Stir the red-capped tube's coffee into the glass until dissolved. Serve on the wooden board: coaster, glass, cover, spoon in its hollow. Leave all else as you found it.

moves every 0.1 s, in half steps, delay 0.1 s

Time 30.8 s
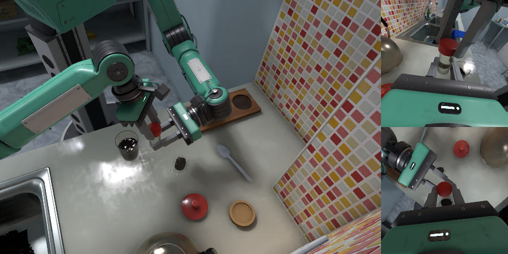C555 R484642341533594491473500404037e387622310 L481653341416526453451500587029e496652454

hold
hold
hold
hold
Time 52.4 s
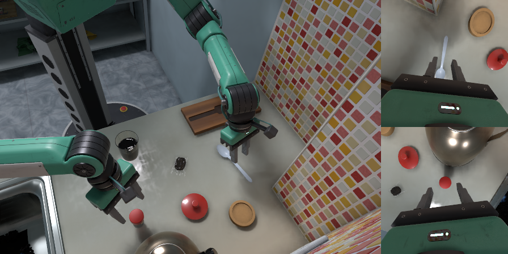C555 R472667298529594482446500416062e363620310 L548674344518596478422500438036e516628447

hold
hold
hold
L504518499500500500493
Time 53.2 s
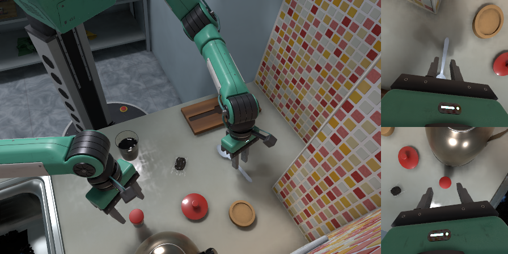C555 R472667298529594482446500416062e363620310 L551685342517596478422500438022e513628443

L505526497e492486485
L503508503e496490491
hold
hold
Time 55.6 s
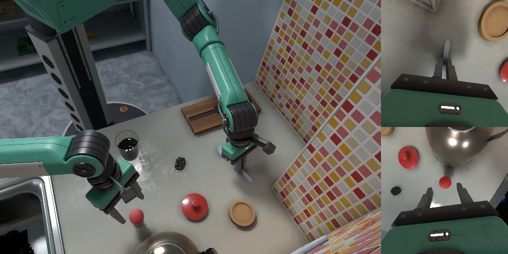C555 R472667298529594482446500416062e363620310 L551689341518596478422500437010e512626441

hold
hold
hold
hold
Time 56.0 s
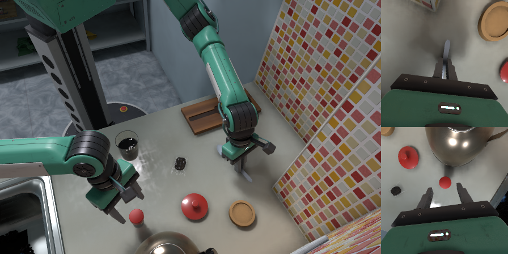C555 R472667298529594482446500416062e363620310 L551689341518596478422500437010e512626441

hold
hold
hold
hold
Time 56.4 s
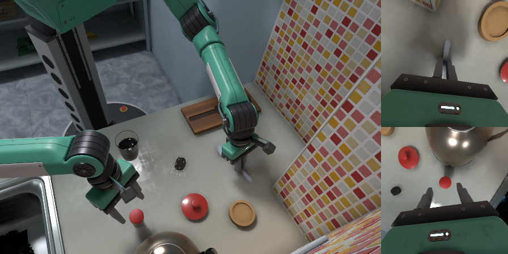C555 R472667298529594482446500416062e363620310 L551689341518596478422500437010e512626441

hold
hold
hold
hold
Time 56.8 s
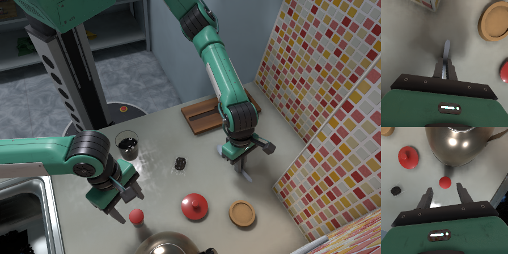C555 R472667298529594482446500416062e363620310 L551689341518596478422500437010e512626441

hold
hold
hold
hold
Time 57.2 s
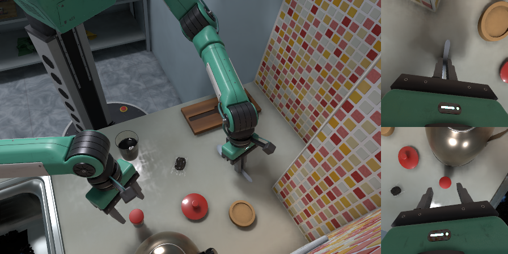C555 R472667298529594482446500416062e363620310 L551689341518596478422500437010e512626441

hold
hold
hold
hold
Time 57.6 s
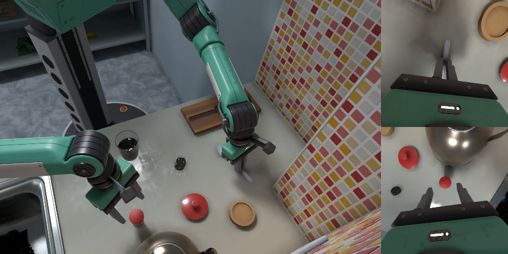C555 R472667298529594482446500416062e363620310 L551689341518596478422500437010e512626441

hold
hold
hold
hold
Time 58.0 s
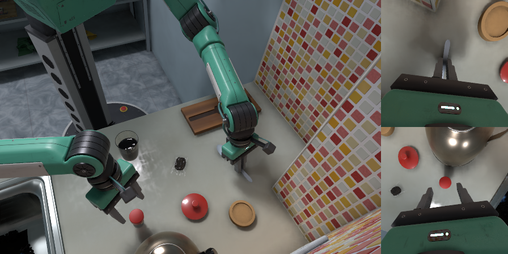C555 R472667298529594482446500416062e363620310 L551689341518596478422500437010e512626441

hold
hold
hold
hold
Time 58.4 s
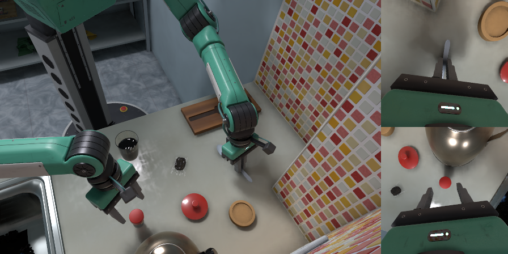C555 R472667298529594482446500416062e363620310 L551689341518596478422500437010e512626441

hold
hold
hold
hold
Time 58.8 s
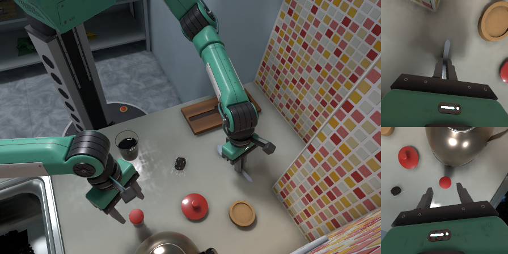C555 R472667298529594482446500416062e363620310 L551689341518596478422500437010e512626441

hold
hold
hold
hold
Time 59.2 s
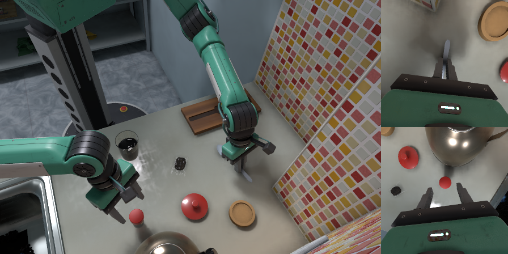C555 R472667298529594482446500416062e363620310 L551689341518596478422500437010e512626441

hold
hold
hold
hold
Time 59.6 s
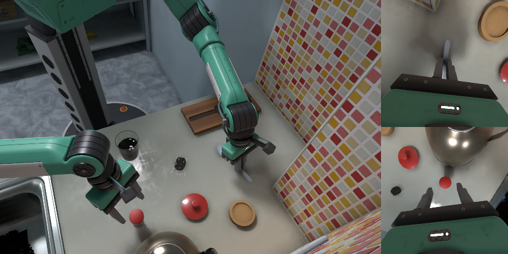C555 R472667298529594482446500416062e363620310 L551689341518596478422500437010e512626441

hold
hold
hold
hold
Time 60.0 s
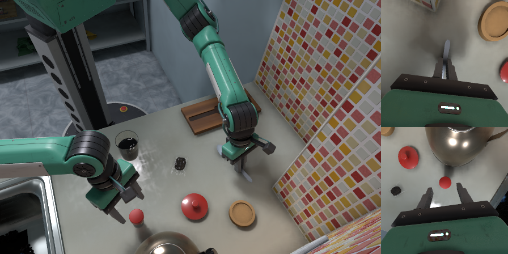C555 R472667298529594482446500416062e363620310 L551689341518596478422500437010e512626441

hold
hold
L497478503498502499500
L491456502496506499500
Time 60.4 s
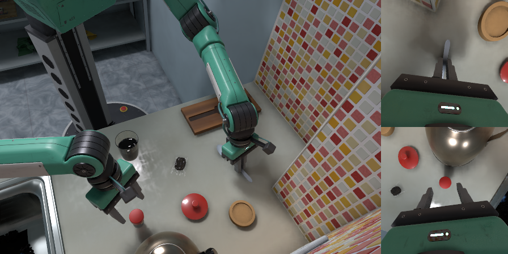C555 R472667298529594482446500416062e363620310 L551687341518596478422500438010e513626442

L468440502491520495500
L441434502484536491500
L422436503478548488500
L414438503476554489500
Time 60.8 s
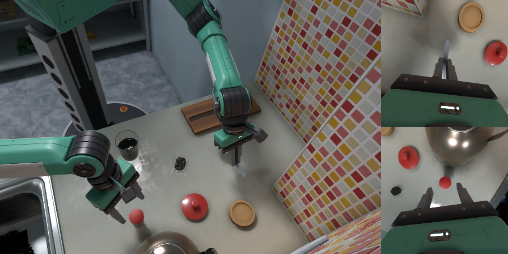C555 R472667298529594482446500416062e363620310 L540674341517592463409500458010e519630453

L412444503475554493500
L415446501474554495500
L416450502473552499500
L418448504473550501500
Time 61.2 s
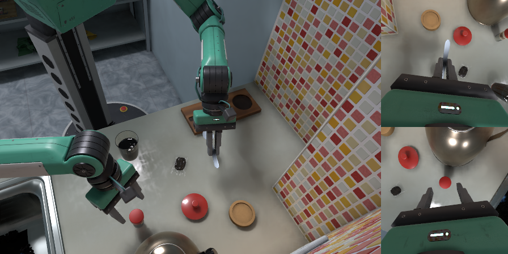C555 R472667298529594482446500416062e363620310 L522663341502582443400500496010e523634464

L420450505474548503500
L422452505478546504500e498512514
L424452506479544507500
L428454507479542507500
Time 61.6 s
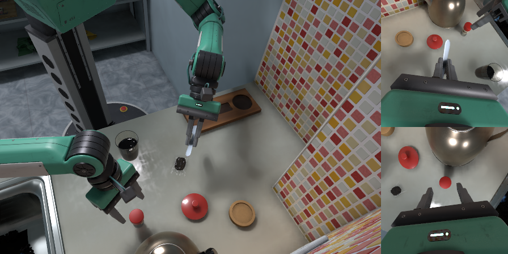C555 R472667298529594482446500416062e363620310 L505653342479571433405500530010e523637468

L436458507481538507500
L442462509483534508500
L455472506488526507500
L469482506492516506500
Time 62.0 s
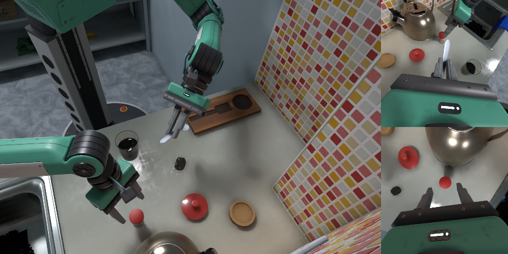C555 R472667298529594482446500416062e363620310 L493645343459562433415500553010e522638468

L484490504497508503500
hold
hold
hold
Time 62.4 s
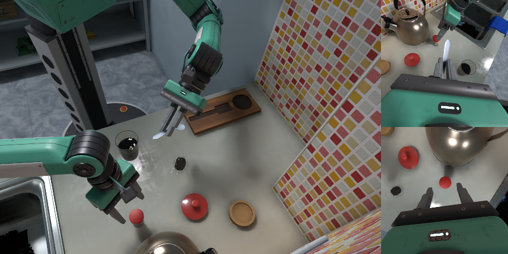C555 R472667298529594482446500416062e363620310 L491645343455560434417500556010e522638468

hold
hold
hold
hold
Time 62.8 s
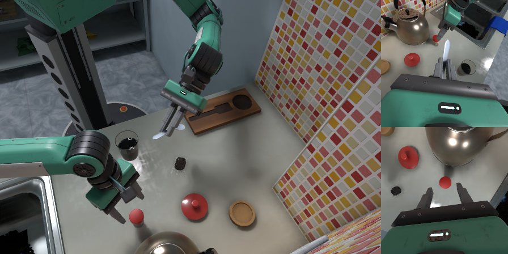C555 R472667298529594482446500416062e363620310 L491645343455560434417500556010e522638468

hold
hold
hold
hold
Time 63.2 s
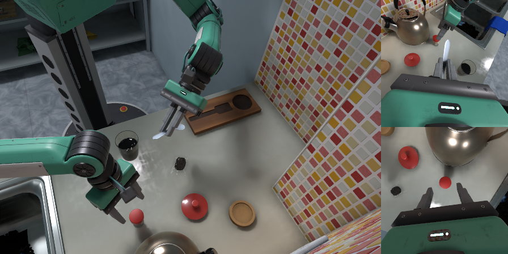C555 R472667298529594482446500416062e363620310 L491645343455560434417500556010e522638468

hold
hold
hold
hold
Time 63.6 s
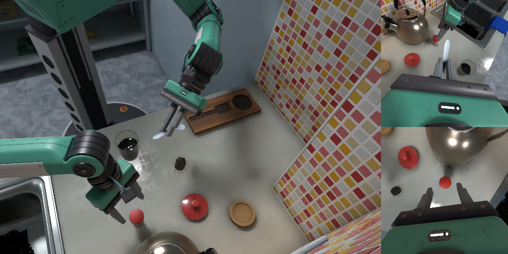C555 R472667298529594482446500416062e363620310 L491645343455560434417500556010e522638468

hold
hold
hold
hold
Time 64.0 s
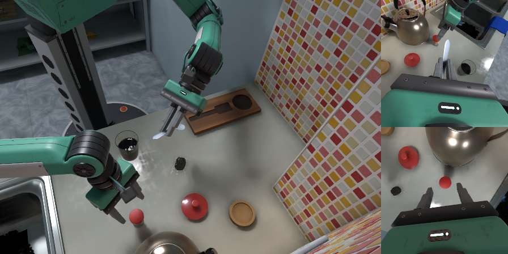C555 R472667298529594482446500416062e363620310 L491645343455560434417500556010e522638468

hold
hold
hold
hold
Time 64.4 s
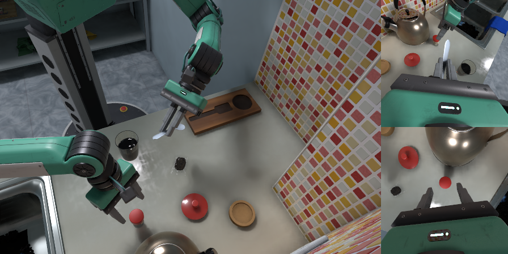C555 R472667298529594482446500416062e363620310 L491645343455560434417500556010e522638468

hold
hold
hold
hold
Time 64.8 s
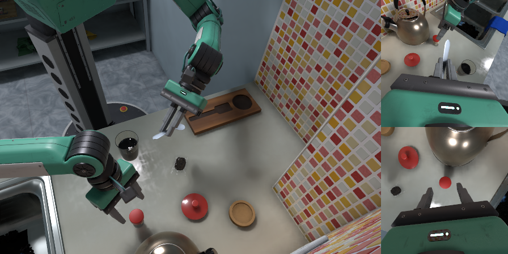C555 R472667298529594482446500416062e363620310 L491645343455560434417500556010e522638468

hold
hold
hold
hold
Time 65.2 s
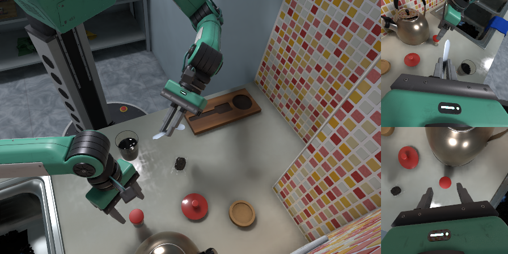C555 R472667298529594482446500416062e363620310 L491645343455560434417500556010e522638468

hold
hold
hold
hold
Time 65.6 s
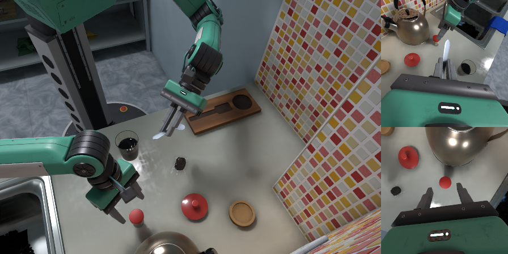C555 R472667298529594482446500416062e363620310 L491645343455560434417500556010e522638468

hold
hold
hold
hold
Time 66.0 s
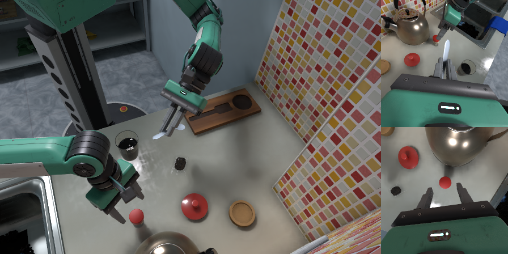C555 R472667298529594482446500416062e363620310 L491645343455560434417500556010e522638468

hold
hold
hold
hold
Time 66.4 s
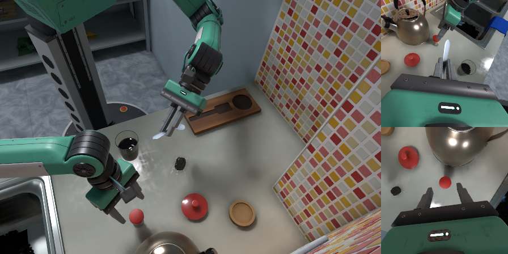C555 R472667298529594482446500416062e363620310 L491645343455560434417500556010e522638468

hold
hold
hold
hold
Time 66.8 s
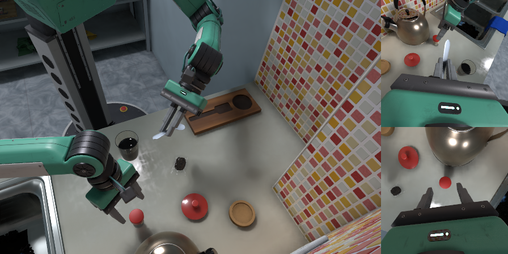C555 R472667298529594482446500416062e363620310 L491645343455560434417500556010e522638468

hold
hold
hold
hold
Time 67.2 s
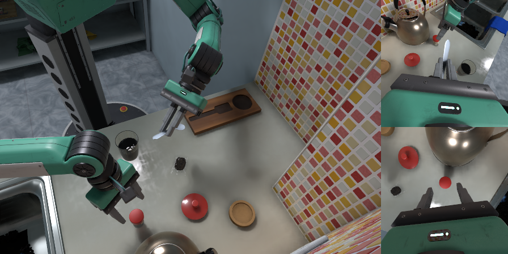C555 R472667298529594482446500416062e363620310 L491645343455560434417500556010e522638468

hold
hold
hold
hold
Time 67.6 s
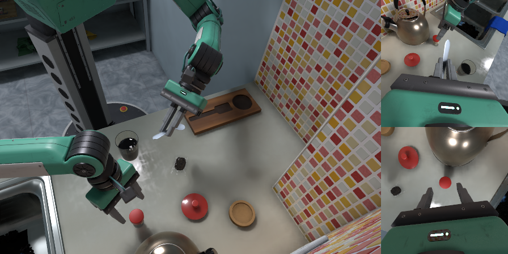C555 R472667298529594482446500416062e363620310 L491645343455560434417500556010e522638468

hold
hold
hold
hold
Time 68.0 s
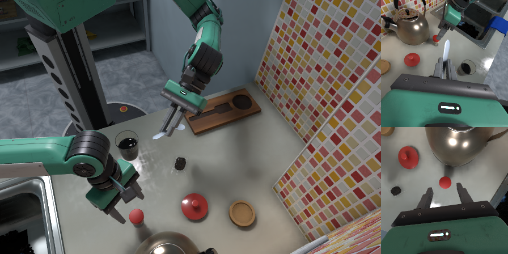C555 R472667298529594482446500416062e363620310 L491645343455560434417500556010e522638468

hold
hold
hold
hold
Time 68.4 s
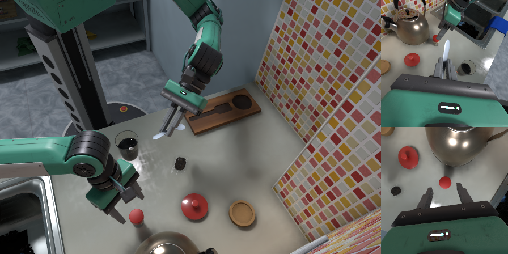C555 R472667298529594482446500416062e363620310 L491645343455560434417500556010e522638468

hold
hold
hold
hold
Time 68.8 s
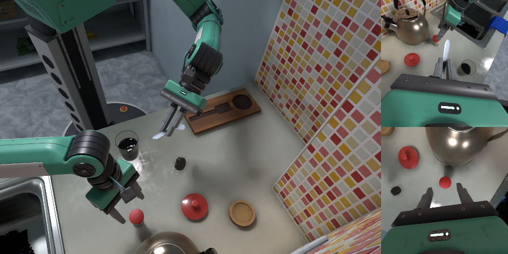C555 R472667298529594482446500416062e363620310 L491645343455560434417500556010e522638468

hold
hold
hold
hold
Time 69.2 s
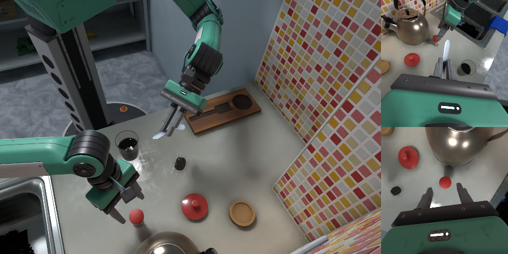C555 R472667298529594482446500416062e363620310 L491645343455560434417500556010e522638468

hold
hold
hold
hold
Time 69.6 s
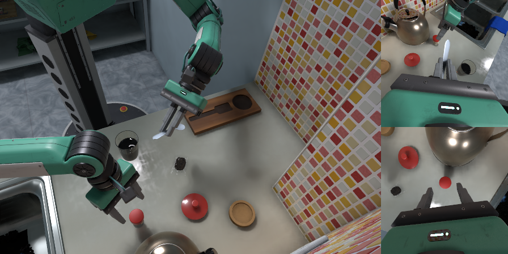C555 R472667298529594482446500416062e363620310 L491645343455560434417500556010e522638468

hold
hold
hold
hold
